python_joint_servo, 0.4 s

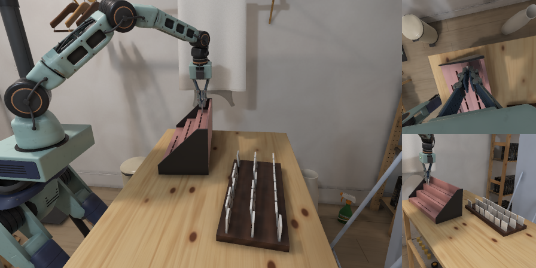R joints -33 47 21 65 -11 64 -43, 469 479 165, 0 15 -99, 100 8 1, 4. Torso joints 334. Base. Camera 647 -647 482, -15 91 -38, 99 15 -3
arm.servo_j([-0.584, 0.826, 0.373, 1.138, -0.189, 1.111, -0.747])
arm.gripper.move(0.004)
torso.move(0.334)
base.move(0.000, 0.000, 0.000)

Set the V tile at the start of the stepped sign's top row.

arm.gripper.move(0.015)
